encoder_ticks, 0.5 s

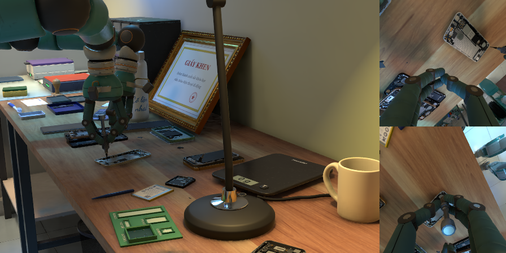R joints 116 57 -90 101 96 -76 -81, 512 -120 75, 0 0 -100, -86 51 0, 4, tips 0 -11 145, 12 10 146, -12 11 146. L joints 108 27 -70 47 -81 95 -95, 581 20 57, -28 -12 -95, -70 -65 29, 0, tips 0 4 144, 12 -4 146, -12 -5 146. Torso joints 383. Base. Camera 172 -1256 391, 43 87 -25, 90 -45 -2
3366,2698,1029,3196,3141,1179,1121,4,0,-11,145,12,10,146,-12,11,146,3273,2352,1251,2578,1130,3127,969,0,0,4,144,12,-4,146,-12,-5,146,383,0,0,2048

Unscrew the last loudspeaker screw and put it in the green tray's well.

3388,2705,1000,3211,3151,1202,1721,0,0,10,134,12,-6,139,-12,-6,138,3275,2353,1252,2579,1131,3128,970,0,0,3,144,12,-2,146,-12,-4,145,382,0,0,2048
